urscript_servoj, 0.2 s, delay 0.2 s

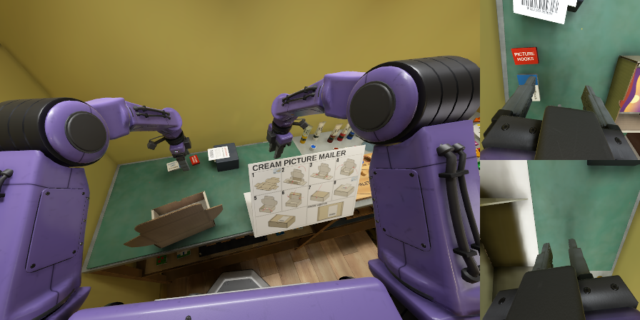R joints 137 -5 4 85 18 -61 -87, 570 -193 1022, 1 0 -100, 95 31 1, 30. L joints 126 -2 5 75 15 -59 -61, 599 192 975, 1 -4 -100, -99 -13 0, 81. Torso joints 805. Base. Head -5 50. Camera 127 -7 1517, 64 -6 -77, -9 -100 0
servoj([2.3937, -0.0859, 0.0624, 1.4800, 0.3133, -1.0570, -1.5129]) # right
rq_move(172) # right
servoj([2.2078, -0.0376, 0.0891, 1.3133, 0.2645, -1.0353, -1.0712]) # left
rq_move(34) # left
set_torso([0.805])
set_base([0.000, 0.000, 0.0000])
set_head([-0.0872, 0.8734])

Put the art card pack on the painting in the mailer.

servoj([2.3933, -0.0861, 0.0624, 1.4793, 0.3135, -1.0582, -1.5123]) # right
servoj([1.9510, 0.1009, 0.0554, 0.9419, 0.3173, -1.1536, -1.0400]) # left
